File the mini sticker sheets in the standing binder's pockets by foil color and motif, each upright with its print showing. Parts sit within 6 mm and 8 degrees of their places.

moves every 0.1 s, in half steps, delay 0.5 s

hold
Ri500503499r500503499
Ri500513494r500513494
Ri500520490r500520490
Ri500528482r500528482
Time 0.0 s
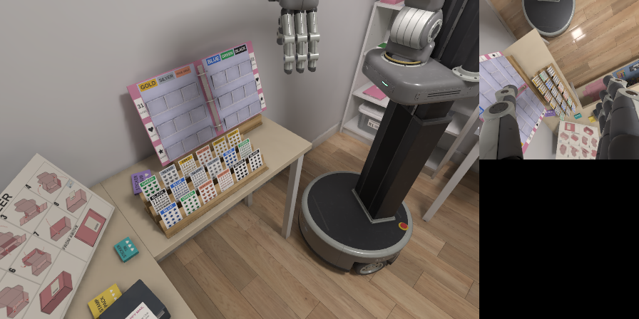C544 R534573430500600500516500401152t500408676i530590678m500590678r470590678e622485471

Ri500522485r500522485
Ri500515489r500515489
Ri500507494r500507494
hold
Ri500501499r500501499
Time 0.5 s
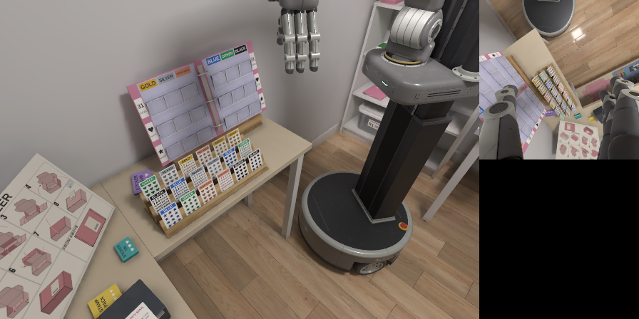C544 R534573430500600500516500401152t500408676i530605671m500590678r470605671e622485471

B500500502
Ri500503497r500503497 B500500508
Ri500504496r500504496 B499500516
B499500524
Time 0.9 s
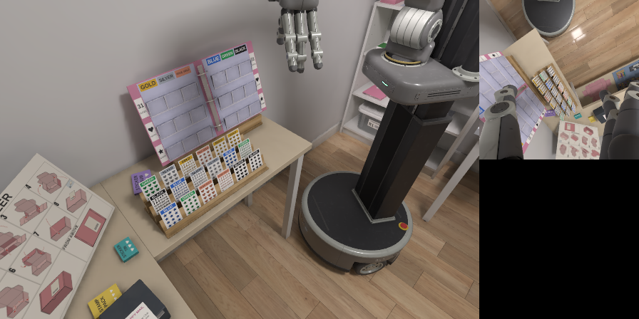C544 R534573430500600500516500401152t500407676i530623659m500590678r470623659e622485471

B499500532
R501500498 B499500539
B498500546
B498500552
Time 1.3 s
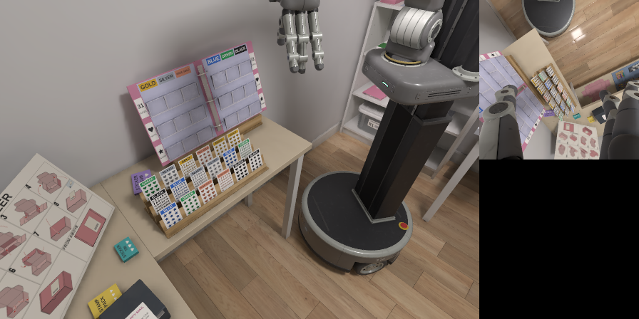C544 R534573428500600500517500401152t500407676i530621660m500590678r470621660e622485470

B498500558
R501500498 B498500563
B497500568
B497500572
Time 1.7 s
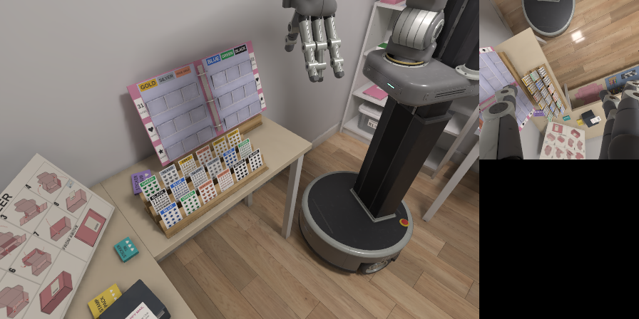C544 R542573416500600500527500404152t500407676i530621660m500590678r470621660e624485467

B497500576
B497500579
B497500580
B497500582
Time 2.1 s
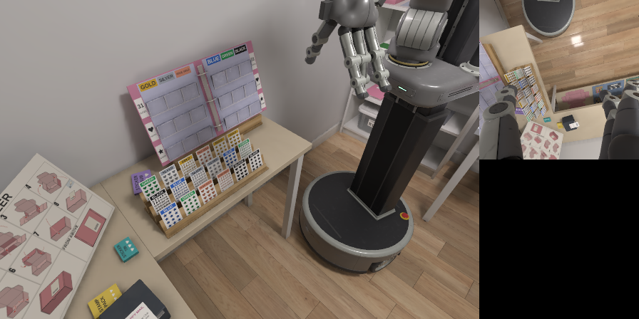C544 R558573396500600500544500410152t500407676i530621660m500590678r470621660e629485462

B497500582
B497500582
B497500581
B497500579
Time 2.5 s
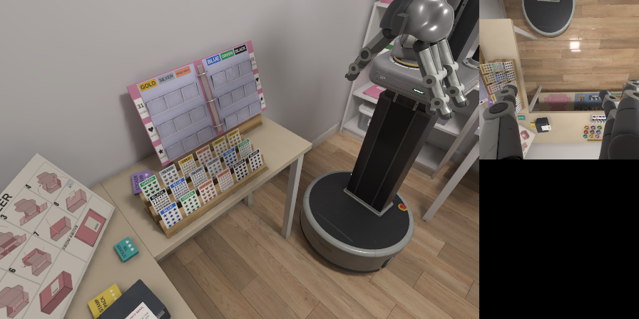C544 R583573375500600500564500423152t500407676i530621660m500590678r470621660e636485456

B497500576
B497500573
B497500569
B497500564
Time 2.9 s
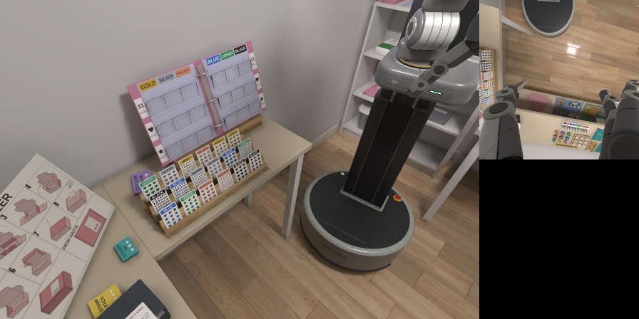C544 R615573360500600500581500442152t500407676i530621660m500590678r470621660e646485452

B497500559
B498500553
B498500547
B499500540
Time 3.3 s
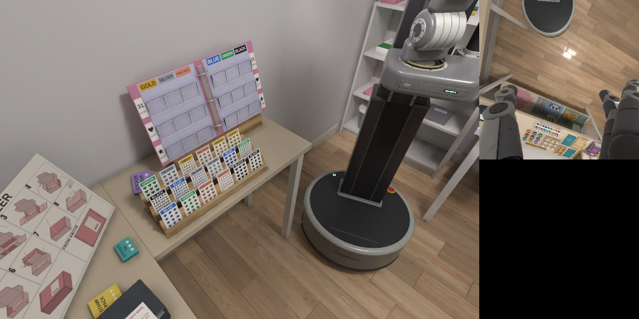C544 R646573354500600500592500462152t500407676i530621660m500590678r470621660e655485451

R497500501 B499500532
B499500525
B499500517
R497498501 B499500509
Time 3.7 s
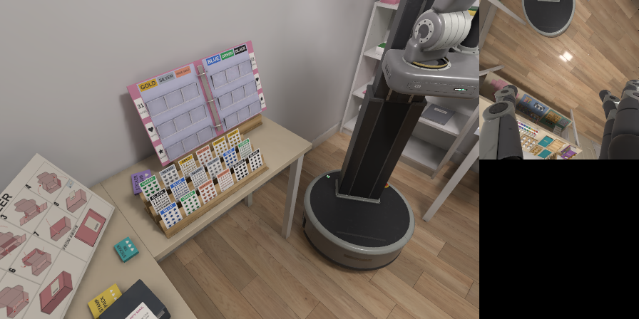C544 R670573355500600500598500479152t500407676i530621660m500590678r470621660e663485451

B501500502
B507500496
B515500489
B523500482
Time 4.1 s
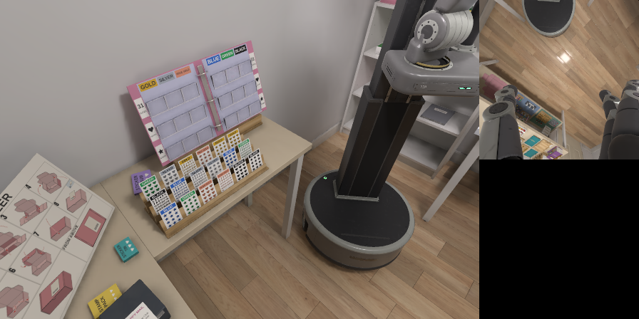C544 R682573356500600500599500488152t500407676i530621660m500590678r470621660e667485452

B531499477
B538499472
B545499468
R498502496 B551498465
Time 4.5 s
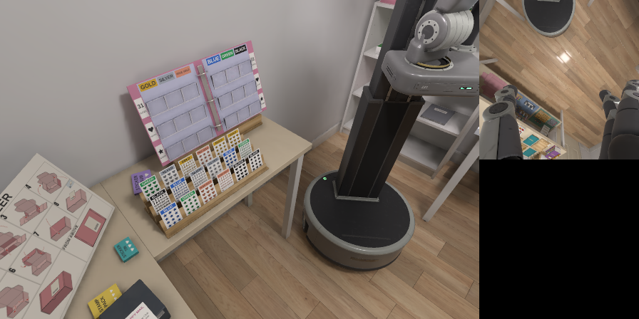C544 R683573355500600500599500488152t500407676i530621660m500590678r470621660e668485451

B556498460
B561498459
B565497456
B567497453
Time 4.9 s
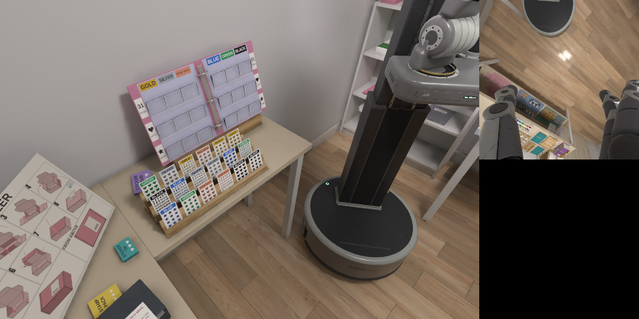C544 R670573339500600500598500481152t500407676i530621660m500590678r470621660e663485438

B569497453
B570497453
B570497452
B569497453
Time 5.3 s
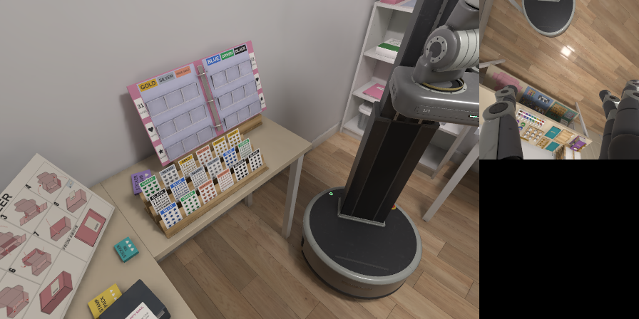C544 R647573314500600500595500469152t500407676i530621660m500590678r470621660e653485414

B567497455
B563497457
B559497460
B554498464
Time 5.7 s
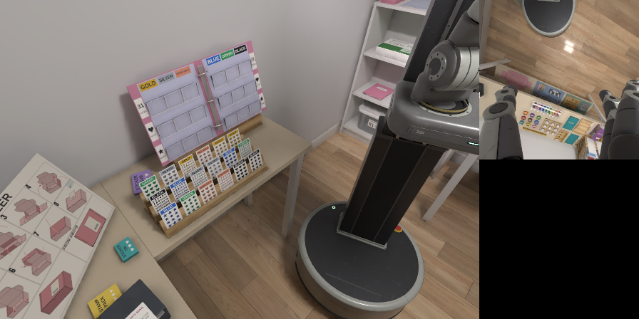C544 R616573288500600500589500455152t500407676i530621660m500590678r470621660e636485387

B549498468
B543498471
B536499476
B528499483
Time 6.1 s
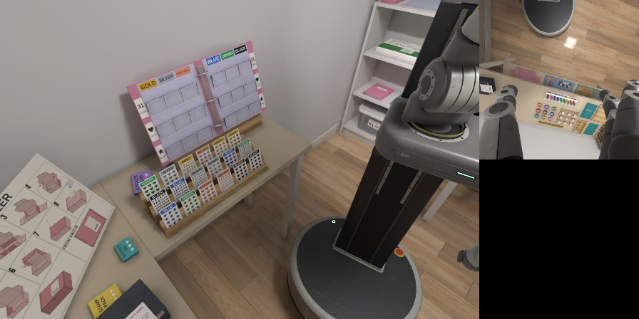C544 R582573268500600500582500443152t500407676i530621660m500590678r470621660e616485362

R505498503 B520499486
B512499492
B505499497
B501499495
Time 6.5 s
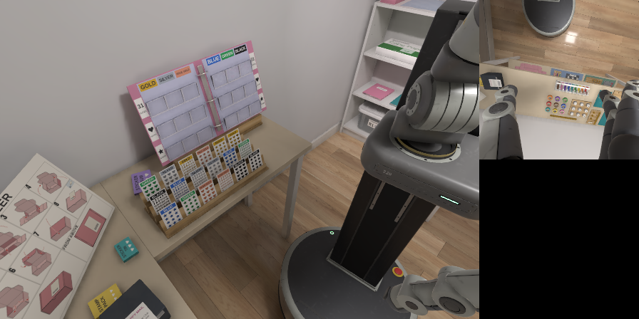C544 R557573257500600500576500435152t500407676i530621660m500590678r470621660e599485346

B500499488
B500499480
B501499473
B502499467
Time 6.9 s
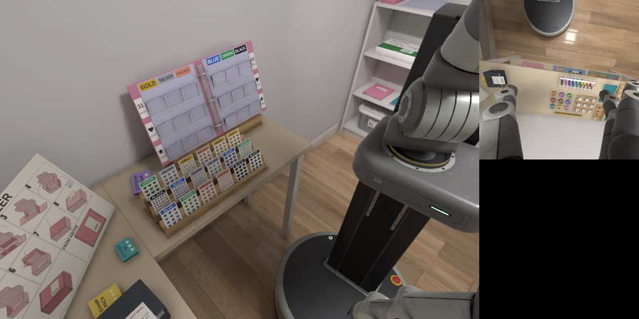C544 R548573253500600500574500433152t500407676i530621660m500590678r470621660e591485340

B503499461
R497500501 B503499455
B503499449
B503499444
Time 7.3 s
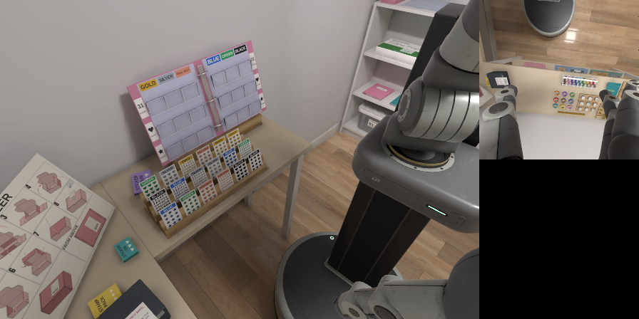C544 R543573255500600500571500430152t500407676i530621660m500590678r470621660e590485340

B503499439
B504499434
R499500502 B504499430
B504499427
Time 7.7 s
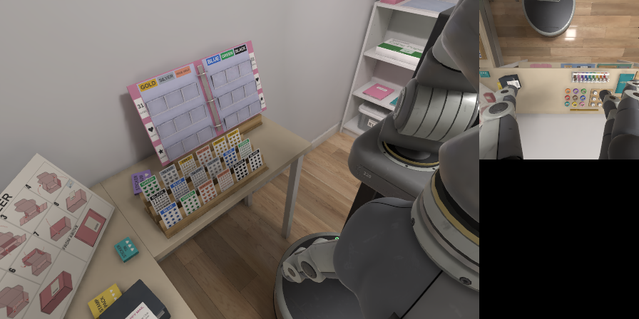C544 R527573264500600500562500421152t500407676i530621660m500590678r470621660e585485342

B504499424
B505499421
B505499420
B504499419
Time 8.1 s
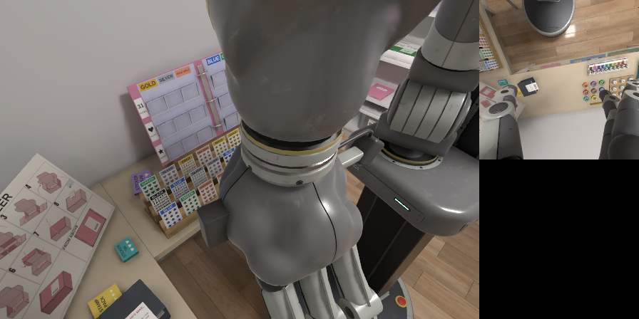C544 R506573281500600500545500411152t500407676i530621660m500590678r470621660e578485346

B504499418
R502498501 B504499416
B505499417
B505498420
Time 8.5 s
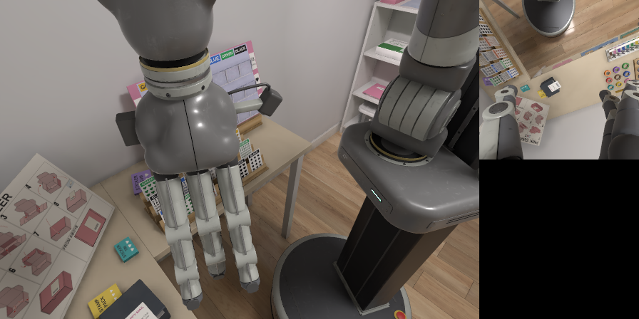C544 R485573307500600500523500403152t500407676i530621660m500590678r470621660e571485352

B504498423
B503498425
B503498427
B504498431
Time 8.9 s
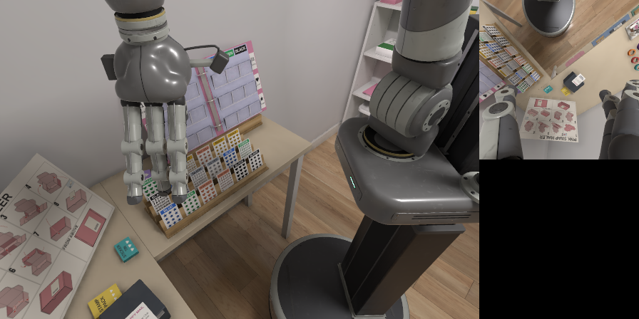C544 R470573339500600500497500400152t500407676i530621660m500590678r470621660e565485361

B504498436
B503498441
B502498446
R501500498 B502498451
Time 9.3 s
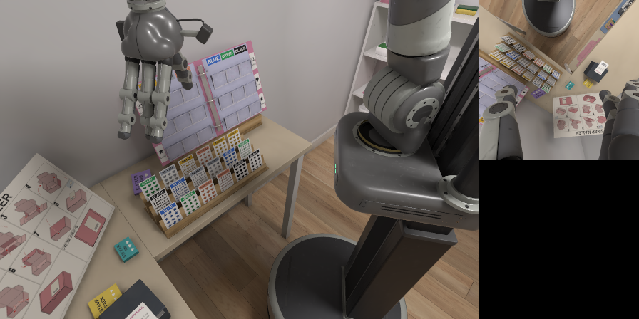C544 R464573372500600500474500403152t500407676i530621660m500590678r470621660e561485371

B501498457
R498500499 B501498463
B501498469
B500498476
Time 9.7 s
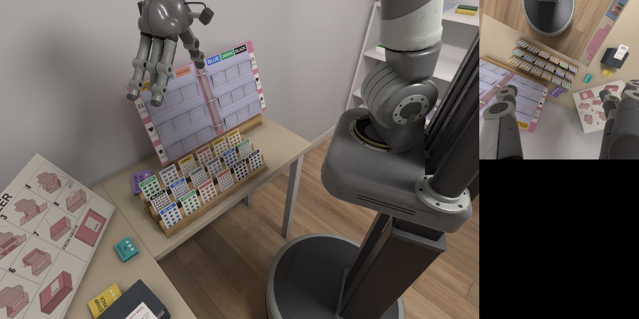C544 R465573399500600500456500410152t500407676i530621660m500590678r470621660e560485380

B500498484
R501500496 B500498490
hold
hold
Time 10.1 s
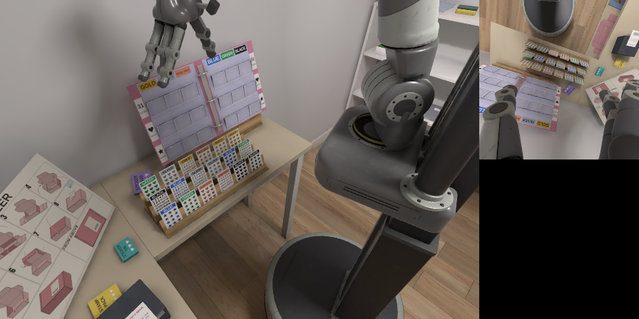C544 R468573416500600500445500417152t500407676i530621660m500590678r470621660e560485385

hold
hold
hold
R500500500500516500500t500507500i500504497m500493500r500504497 B500500500
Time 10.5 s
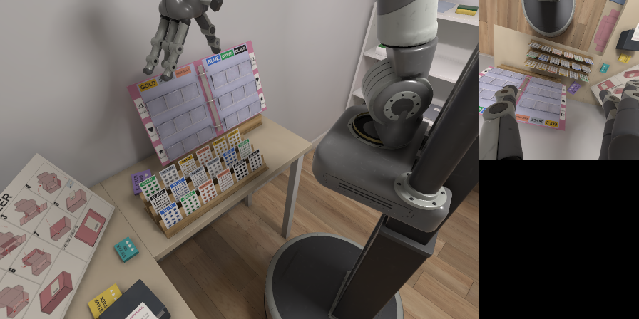C544 R469573421500600500441500419152t500407676i530621660m500590678r470621660e560485388

R500500500500536500500t500512500m500488500
R500500500500554500500t500511500m500489500
R500500500500568500500t500510499m500490499
R500500500500582500500t500508499m500489499
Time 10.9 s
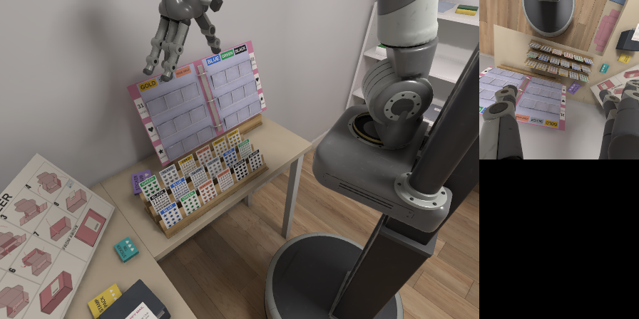C544 R470573421500600500441500419152t500407676i530621660m500590678r470621660e560485388

R500500500500592500500t500507500m500489500
R502500501500598500500t500506500m500488500
R502500501500598500500t500507500m500487500
R500500500500598500500t500507500m500488500
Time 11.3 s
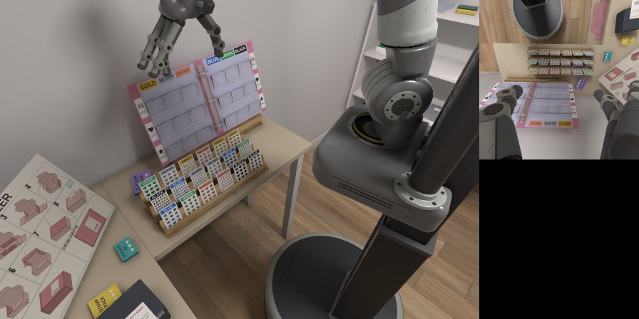C544 R469573421500600500419500441136t500419676i530624657m500578679r470624657e560485387

R500500500500598500500t500508499m500488500
R500500500500596500500t500508499m500488500
R501500498500596500500t500509500m500488500
R500500500502598501500t500509500m500488500
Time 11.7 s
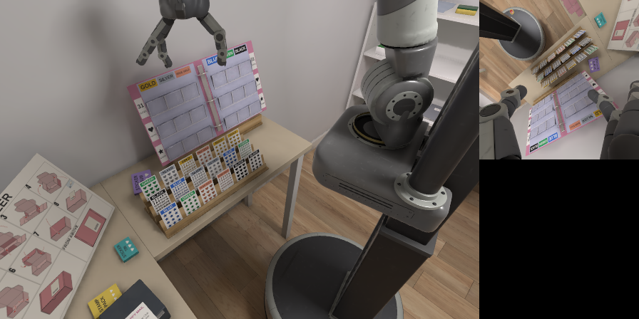C544 R469573421500600500400500509115t500427676i530625657m500565678r470625657e560485387

R500500500502598501500t500510500m500488500
R500498500500596500500t500510500m500488500
R500498500499596502500t500510500m500488500
R500500500500598500500t500511500m500488500
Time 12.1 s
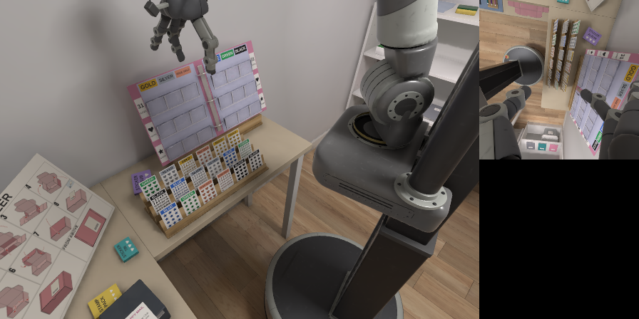C544 R469573421500600500433500574091t500435676i530625657m500550678r470625657e560485386

R502500501500598500500t500512500m500488500
R500500500500596500500t500512500m500488500
R500500500500596500500t500512500m500489500e495500489
R500500500500590500500t500512500m500495500
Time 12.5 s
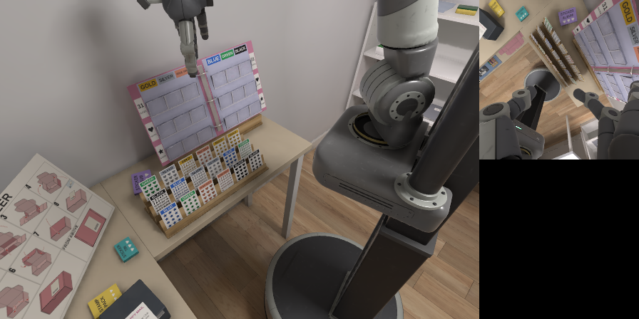C544 R469573421500600500502500600067t500446676i530625657m500536678r470625657e560485385

R498500499500580500500t500512500m500496500
R500500500500568500500t500512500
R502500501500556500500t500512500
R507504505495544504500t500506500m500498500
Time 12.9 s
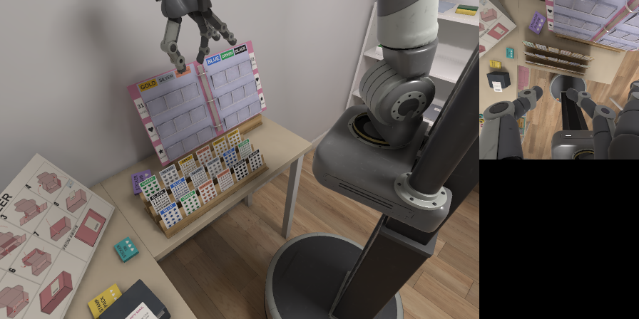C544 R470573421500600500570500572041t500458676i530625657m500522678r470625657e559485385

R512508508490536508500t500505498i500498502m500491497r500498502
R520516516487534508500t500503500i500499500m500500499r500499500
R527524524487532508500t500504499i500499501m500495498r500499501
R534530528489532509500t500510497i500495504m500489495r500495504
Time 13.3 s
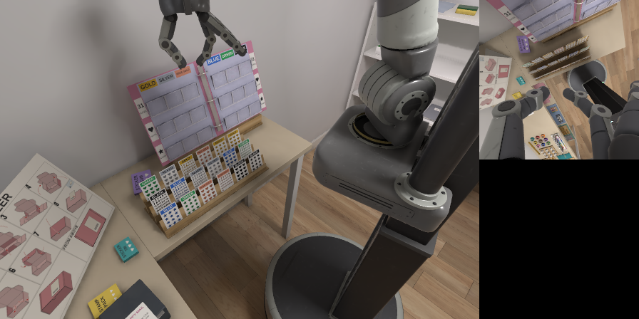C544 R469573421500600500598500521023t500471676i530625657m500517678r470625657e559485383

R540534533489532509500t500501500i500501499m500502501r500501499
R548536536487532508500t500504499i500498501m500497499r500498501
R550542540488534506500t500499502i500503497m500510504r500504497
R550544540490534508500i500503498
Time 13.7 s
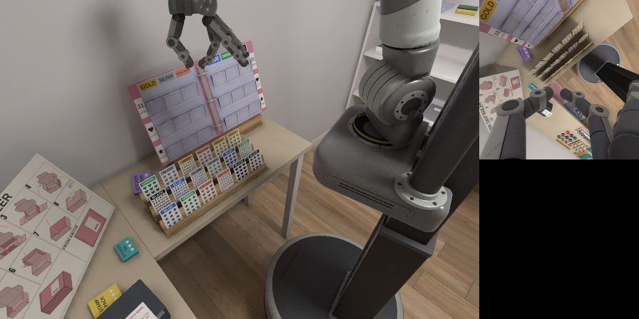C544 R473576423494600493600505492012t500477675i530623658m500513677r470623658e562484384

R552546541489532509500
R552544541487532508500
R552544541488532506500
R549542539491530506500
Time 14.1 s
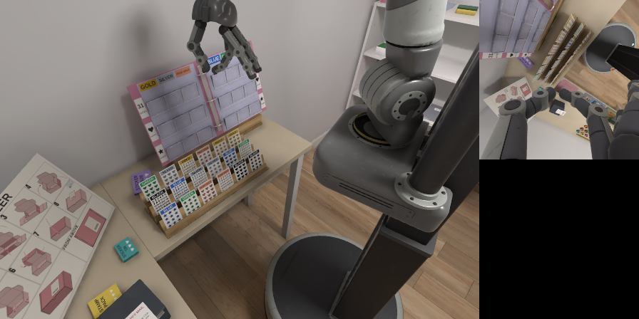C544 R482584430485598486594510467005t500482674i530622659m500510676r470622659e568483387

R545538533491526506500
R540534530494520505500
R533530526495514504500
R525524520496510502500
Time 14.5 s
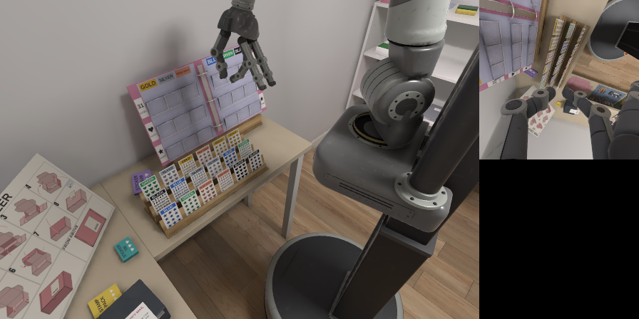C544 R493594439475595483582511443012t500481676i530625656m500516678r470624657e572482389

R519516515499506502500
R509508508500504500500
R503502502
hold
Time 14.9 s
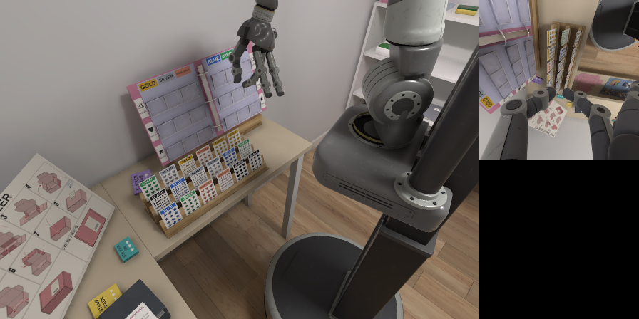C544 R502602446467593482570511429012t500481676i530625657m500516678r470624657e572482391

hold
R500504500
R500514500e497514498
R500528500e499530497
